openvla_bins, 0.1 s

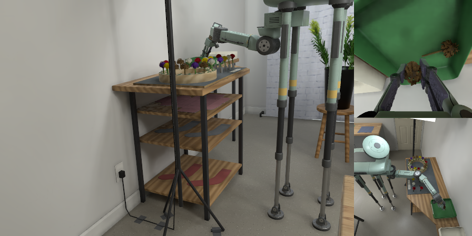R 238 -519 2448, -28 74 61, -76 22 -61, 31. Base. Camera 1130, -6 -96 -28

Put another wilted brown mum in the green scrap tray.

128 128 128 128 128 128 63 128 128 128
